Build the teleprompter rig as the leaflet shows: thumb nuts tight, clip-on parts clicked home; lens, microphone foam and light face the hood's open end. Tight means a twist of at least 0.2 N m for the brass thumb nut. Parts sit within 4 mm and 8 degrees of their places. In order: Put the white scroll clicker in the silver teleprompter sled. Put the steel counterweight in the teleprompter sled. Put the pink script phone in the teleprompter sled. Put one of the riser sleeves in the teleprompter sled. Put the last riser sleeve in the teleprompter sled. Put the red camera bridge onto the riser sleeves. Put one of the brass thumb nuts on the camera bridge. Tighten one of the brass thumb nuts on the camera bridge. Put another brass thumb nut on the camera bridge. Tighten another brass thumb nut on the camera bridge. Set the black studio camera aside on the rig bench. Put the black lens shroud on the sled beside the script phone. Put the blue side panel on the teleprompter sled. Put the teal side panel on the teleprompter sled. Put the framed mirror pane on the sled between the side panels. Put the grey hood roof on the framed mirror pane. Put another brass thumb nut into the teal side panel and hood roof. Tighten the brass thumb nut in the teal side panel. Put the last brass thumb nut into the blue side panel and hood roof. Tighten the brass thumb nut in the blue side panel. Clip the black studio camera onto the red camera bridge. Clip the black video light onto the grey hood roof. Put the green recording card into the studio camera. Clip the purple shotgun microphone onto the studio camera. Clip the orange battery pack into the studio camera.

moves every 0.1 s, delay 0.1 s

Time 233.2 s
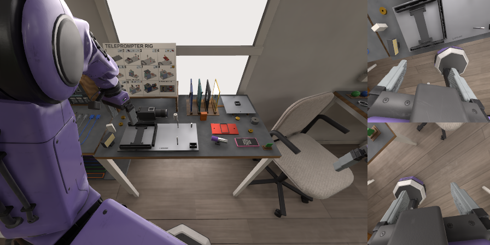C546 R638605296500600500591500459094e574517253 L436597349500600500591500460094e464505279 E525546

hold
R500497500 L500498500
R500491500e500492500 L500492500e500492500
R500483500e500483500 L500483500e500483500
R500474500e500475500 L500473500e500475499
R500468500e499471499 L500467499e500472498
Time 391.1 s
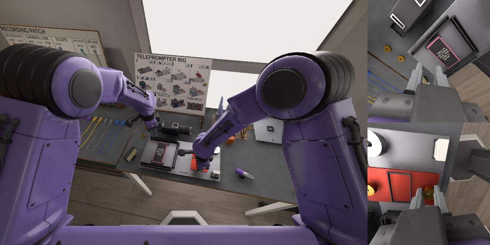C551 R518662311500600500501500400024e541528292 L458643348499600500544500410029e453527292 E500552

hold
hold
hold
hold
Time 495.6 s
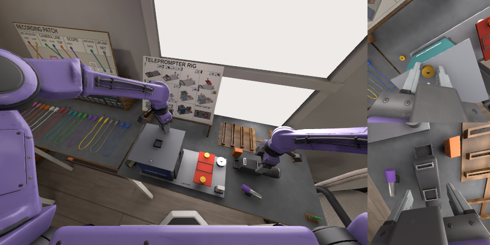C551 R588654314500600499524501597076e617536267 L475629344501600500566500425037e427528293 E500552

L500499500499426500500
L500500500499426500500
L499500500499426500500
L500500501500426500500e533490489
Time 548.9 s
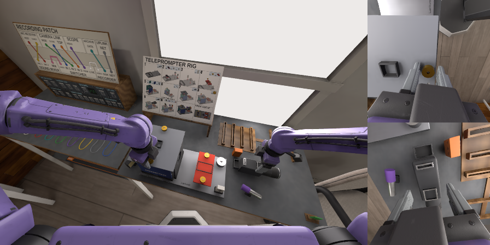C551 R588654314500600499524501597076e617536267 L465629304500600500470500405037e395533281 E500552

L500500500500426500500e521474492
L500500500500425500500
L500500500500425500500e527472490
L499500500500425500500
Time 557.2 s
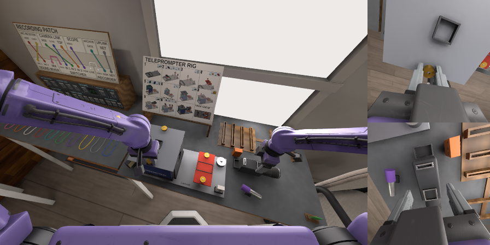C551 R588654314500600499524501597076e617536267 L465629304500600500599500484026e414515275 E500552

L499500500500573500500e466530513
L499500500499574500500
L500500500499574500500e472531510
L500500500499574500500
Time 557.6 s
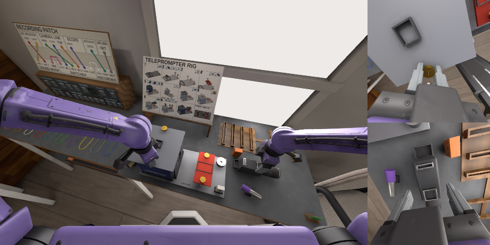C551 R588655314500600499524501597076e617536267 L465630304499600500556500417026e403524279 E500552

L500500500499574500500
L500500500499574499500e479528507
L500500499499575499500
L500500499499575499500e482528505
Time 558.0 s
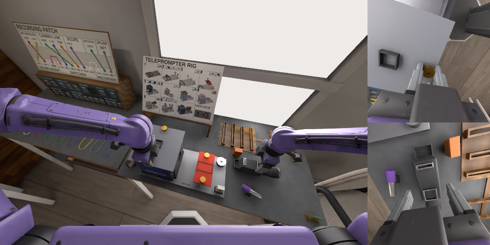C551 R588654314500600499524501597076e617536267 L465630304499600500477500403026e397532281 E500552

L499500499499575500500
L500500499500574500500e487525503
L500500499500574500500
L500500500500574500500
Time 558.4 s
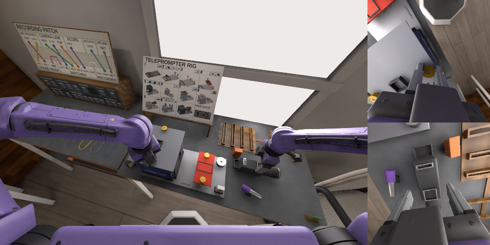C551 R588654314500600499524501597076e617536267 L465629304500600500412500452026e391540283 E500552

L500500500499575500500e491521503
L500500500499575500500
L500500500500575500500
L500500499500574500500e494520502
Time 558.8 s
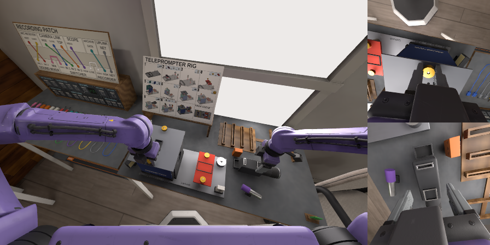C551 R588654314500600499524501597076e617536267 L465630304500600500405500533026e388547283 E500552

L500500499500574500500
L500500499500575500500
L500500500500562500500
L500500500500540500500e496510500
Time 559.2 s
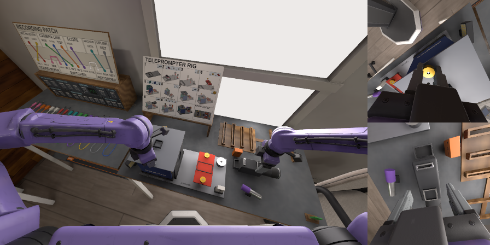C551 R588654314500600499524501597076e617536267 L465630304500600501460500592026e386553284 E500552

hold
hold
hold
hold
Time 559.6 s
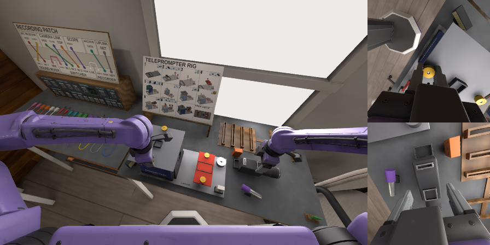C551 R588654314500600499524501597076e617536267 L465630304500600500484500599026e386556284 E500552

L500500500500500500511
hold
hold
hold
L500500499500497500500
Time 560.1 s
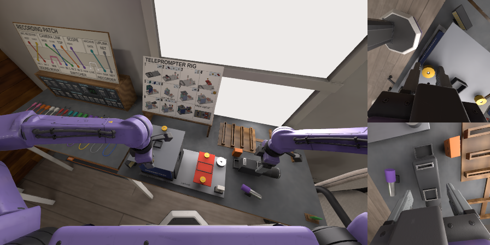C551 R588654314500600499524501597076e617536267 L465630304500600500484500599037e386556284 E500552

L500500499500479500500
L500500499500457500500
L500499500500440500500e503487499
L500499500500433500500
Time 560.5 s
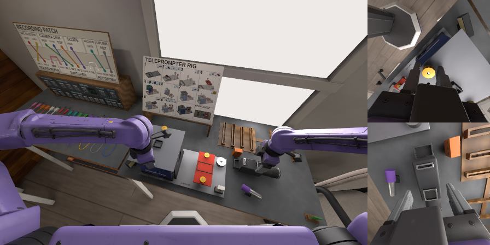C551 R588654314500600499524501597076e617536267 L465630304500600500458500591037e386554284 E500552

L500499500500431500500
L500500500500430500500e506483499
L500500500500430500500
L500500500500433500500
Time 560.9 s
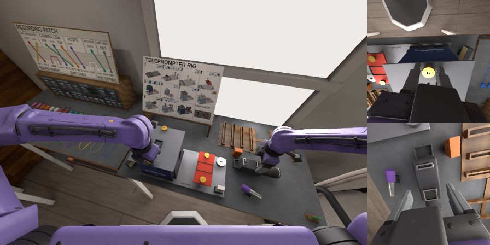C551 R588654314500600499524501597076e617536267 L465630304500600500407500536037e388549284 E500552

L499500500500451501500e505488499
hold
hold
L500500500500498500463
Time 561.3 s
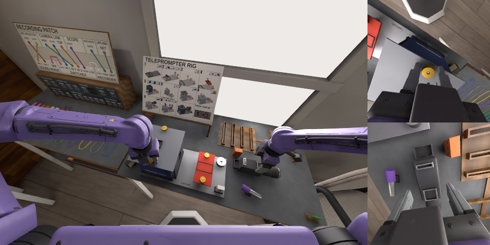C551 R588654314500600499524501597076e617536267 L465630304499600500401499485037e389545283 E500552

hold
L500500500500500500500
hold
L500500500500502500500
L500500500500515500500
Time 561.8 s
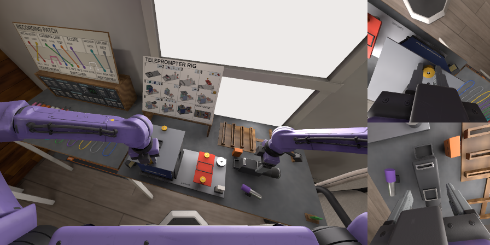C551 R588654314500600499524501597076e617536267 L465630304499600500401499484026e390545283 E500552

L500500500500529500500
L500500500500535500500
L500500500500532500500
L500500500500524500500
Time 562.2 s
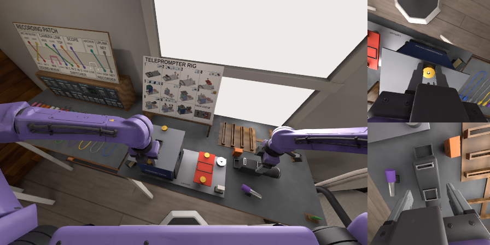C551 R588654314500600499524501597076e617536267 L465630304499600500401499512026e389546284 E500552

L500500500500518500500
hold
hold
L500500500500502500500
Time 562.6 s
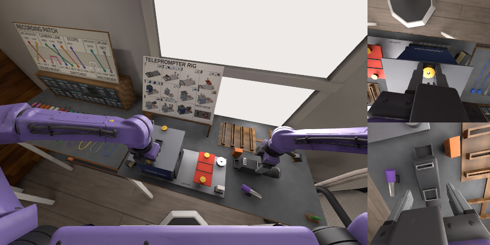C551 R588654314500600499524501597076e617536267 L465630304499600501405499531026e389547284 E500552

hold
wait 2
L500500500500507500500
L500500500500514500500e498507501
L500500500500521500500
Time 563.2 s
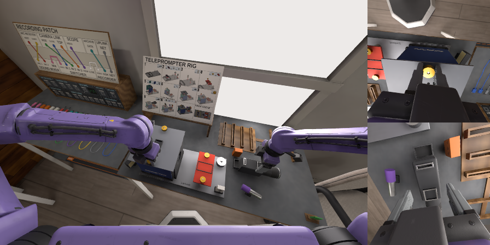C551 R588654314500600499524501597076e617536267 L465630304499600501406499533026e389548284 E500552

L500500500500523500500
L500500500500521500500
L500500500500517500500
hold
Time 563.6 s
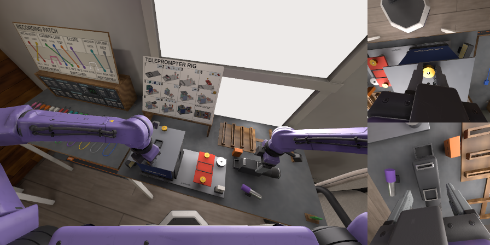C551 R588654314500600499524501597076e617536267 L465630304499600501416499554026e388550284 E500552

hold
hold
hold
L500500500500508500500
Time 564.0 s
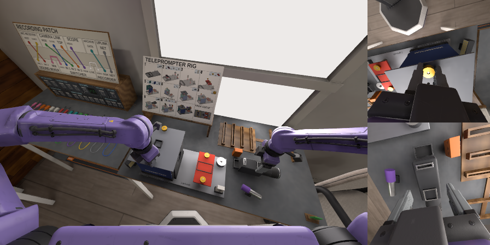C551 R588654314500600499524501597076e617536267 L465630304499600501420499561025e387550284 E500552

L500500500500515500500
L500500500500519500500
L500500500500517500500
L500500500500512500500
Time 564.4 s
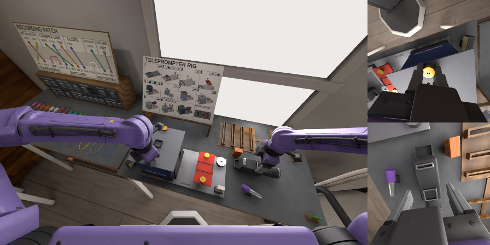C551 R588654314500600499524501597076e617536267 L465630304500600501428499570025e387551284 E500552

hold
hold
hold
hold
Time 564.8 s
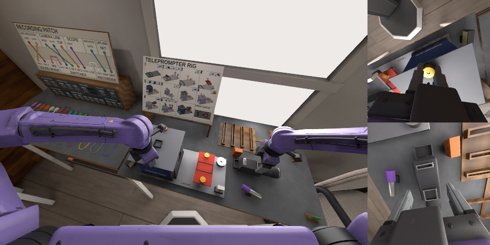C551 R588654314500600499524501597076e617536267 L465630304500600501436499577024e387552284 E500552

L500500500500507500500
L500500500500514500500e497506500
L500500500500520500500
L500500500500523500500
L500500500500521500500
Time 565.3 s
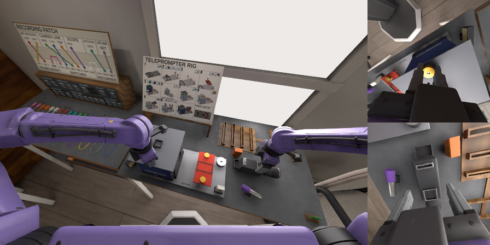C551 R588654314500600499524501597076e617536267 L465630304500600501445499583024e386553284 E500552

L500500499500518500500
L500500500500512500500
hold
hold
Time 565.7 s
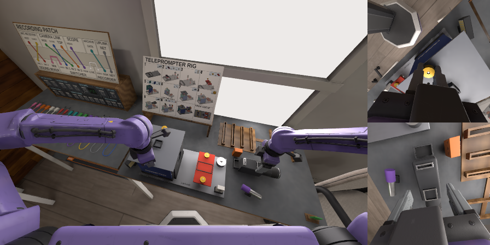C551 R588654314500600499524501597076e617536267 L465630304500600501462499592024e386554284 E500552

hold
hold
R499510500501501500500 L500500499500502500515
R499519501
R499527501
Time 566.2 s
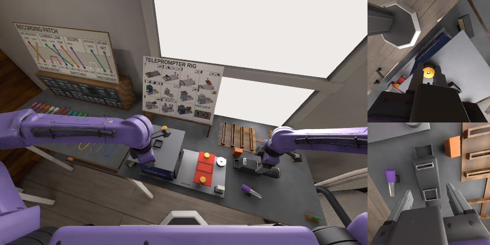C551 R588655314500600500524500597076e617536268 L465630304500600501464499593029e386554284 E500552

R500528501 L500498500
R500524500e498513515 L500489500
R500519499500501500500e499512511 L500479500500499500500
R500512500e500508507 L500472500500495500500
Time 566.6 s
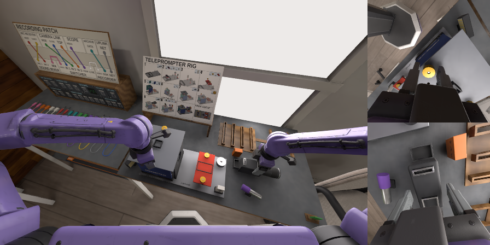C551 R588664314500600500525500597076e616540274 L465629304500600501465499594039e386554284 E500552

R500507500501501500460e500505504 L500471500500490500500
R500503500501500500460e500502502 L500476500500485500500
R500501500500500500460e500501501 L500484500499482500500
R500500500500500500490e500501500 L500492500499483500500
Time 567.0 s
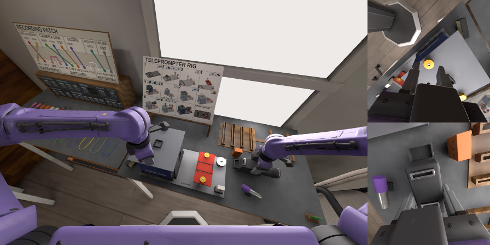C551 R587667314500600500526500597056e616543276 L465620304500600501457499590039e386549281 E500552

R500500500500500500490 L500498500499486500500
R500500500500500500490 L500500500500491500500
hold
hold
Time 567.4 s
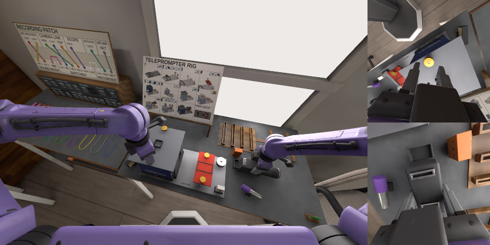C551 R588667314500600500526500597056e616543275 L465618304500600500442500582039e386547281 E500552

R500498500
R499488500500499500500
R497475500500496500500
R488462500500484499500e502481481
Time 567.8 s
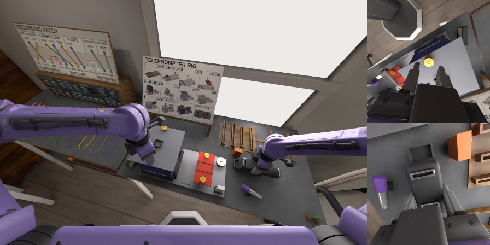C551 R587666314500600500526500597056e616542275 L465618304500600500441500581039e386547280 E500552

R479456499500470499500 L499500499
R471458498500460500500
R469463499500455500500
R468468499500454500500e501495492
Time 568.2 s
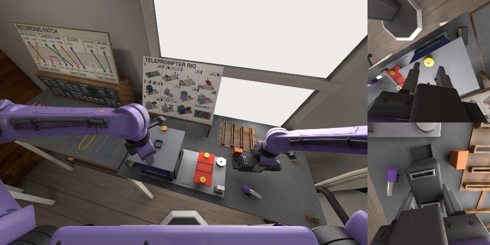C551 R582654314500600500500500600056e616537269 L465619304500600500441500581039e386547281 E500552

R468471499501454500500
R468473498501454500500
R469475498501454500500
R469475498500455500500e497500503
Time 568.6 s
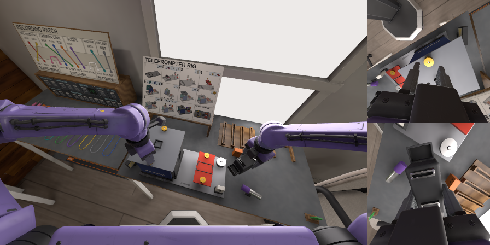C552 R572645313500600500450500587056e616535267 L465619304500600500441500581039e386547280 E500552

R468476498500455500500e497501505
R468475498500455500500e497501505
R468475499500455500500
R469475498500454500500
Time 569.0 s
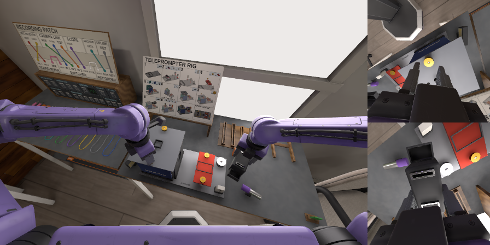C551 R562638312500600500414500551056e616535268 L465619304500600500441500581039e386547281 E500552

R469475498501454500500
R469475498501454501500
R468476498501455501500
R468476499500455501500
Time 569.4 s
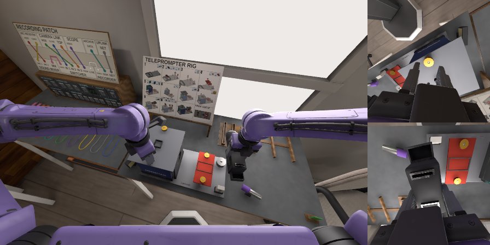C551 R552630312500600500400500501056e613534271 L465618304500600500441500581039e386547281 E500552

R468476499500455500500e489499514
R469476499500455500500
R469476498501455500500
R469478499501455501500
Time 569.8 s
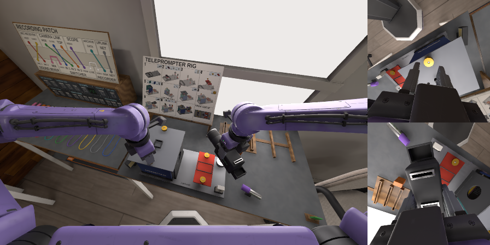C551 R541622311500600499415500447056e608533277 L465618304500600500441500581039e386547281 E500552

R469480498501454501500
R468487498500454501500
R470496498500457500500
R477520499500468500500
